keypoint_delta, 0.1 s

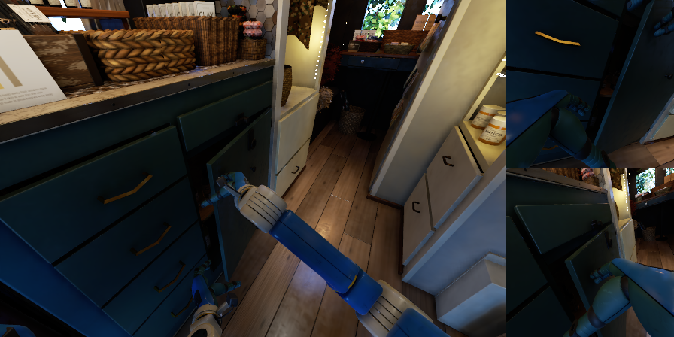R -105 381 427, -80 53 29, 34 0 94, 96, tips 15 -12 123, 21 106 124, 4 106 125. L -93 603 297, 42 57 70, 86 0 -51, 96, tips 15 10 124, 21 -103 125, 4 -103 125. Base. Head 6 36. Camera 1095, 0 58 81, 100 0 0

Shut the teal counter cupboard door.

R477500512500501496496501498t500500500i500500500 L500500500t500501499i500500500m500500500 B500500500
